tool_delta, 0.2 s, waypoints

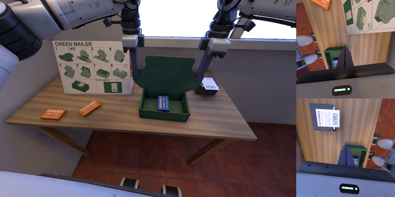R 234 266 384, 0 100 0, -17 0 -99, 2. L -60 264 419, 0 100 0, 6 0 100, 2. Base. Head 8 47. Camera 1244, 0 73 68, 100 0 0

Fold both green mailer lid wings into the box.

R500506500500500522498 L498494500500500478498 B500500500
